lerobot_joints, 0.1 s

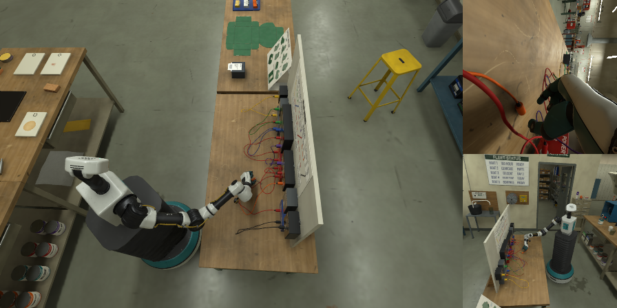R joints 36 28 70 62 -62 -106, 656 -387 50, 70 -19 -69, 26 97 0, 19, tips 15 23 124, 15 71 126, 6 43 74, -10 40 66, -21 39 60. Torso joints 324. Base. Camera 159 -759 1562, 31 35 -88, 68 -73 -5
{"j1.pos": 35.6, "j2.pos": 28.3, "j3.pos": 70.0, "j4.pos": 62.3, "j5.pos": -61.7, "j6.pos": -106.2, "grip.pos": 19, "thumb_x.pos": 15.3, "thumb_y.pos": 23.3, "thumb_z.pos": 124.5, "index_x.pos": 15.4, "index_y.pos": 70.5, "index_z.pos": 125.5, "middle_x.pos": 6.3, "middle_y.pos": 43.1, "middle_z.pos": 73.6, "ring_x.pos": -9.7, "ring_y.pos": 39.9, "ring_z.pos": 66.1, "little_x.pos": -21.1, "little_y.pos": 39.5, "little_z.pos": 59.7, "t1.pos": 324.4, "forward.pos": 0.0, "left.pos": 0.0, "turn_left.pos": 0.0}

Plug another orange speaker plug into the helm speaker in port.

{"j1.pos": 33.7, "j2.pos": 27.7, "j3.pos": 68.6, "j4.pos": 64.5, "j5.pos": -56.3, "j6.pos": -111.1, "grip.pos": 19, "thumb_x.pos": 14.9, "thumb_y.pos": 23.6, "thumb_z.pos": 124.4, "index_x.pos": 15.3, "index_y.pos": 70.2, "index_z.pos": 125.5, "middle_x.pos": 6.3, "middle_y.pos": 42.9, "middle_z.pos": 73.3, "ring_x.pos": -9.8, "ring_y.pos": 39.8, "ring_z.pos": 66.1, "little_x.pos": -20.8, "little_y.pos": 39.5, "little_z.pos": 59.0, "t1.pos": 324.5, "forward.pos": 0.0, "left.pos": 0.0, "turn_left.pos": 0.0}
